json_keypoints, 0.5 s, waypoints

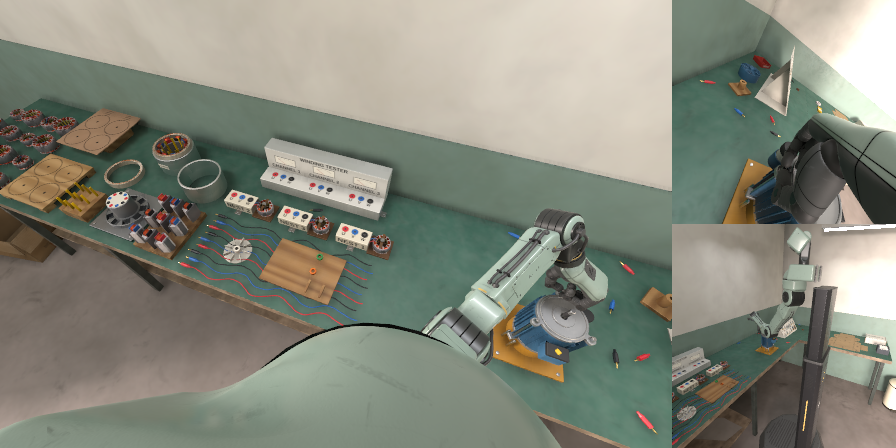R 586 -434 180, -1 -4 -100, -23 -97 4, 0, tips 22 42 128, 25 66 131, 8 52 88, -13 49 78. Base. Head 19 54. Camera 98 23 923, 55 19 -81, 33 -94 0
{"arm": {"points": [587.0, -429.0, 299.7, 588.2, -424.0, 179.4, 583.7, -443.5, 180.2], "thumb": [22.2, 41.6, 128.2], "index": [24.6, 66.5, 130.9], "middle": [7.8, 52.3, 87.6], "ring": [-13.2, 48.8, 78.4]}, "base": [0.0, 0.0, 0.000], "head": [0.336, 0.950]}

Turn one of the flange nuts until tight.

{"arm": {"points": [587.8, -427.5, 298.5, 590.7, -422.7, 178.2, 579.8, -439.5, 178.9], "thumb": [26.3, 69.2, 111.2], "index": [30.7, 41.7, 110.9], "middle": [8.1, 52.4, 79.6], "ring": [-13.2, 48.8, 71.8]}, "base": [0.2, 0.0, 0.000], "head": [0.333, 0.950]}
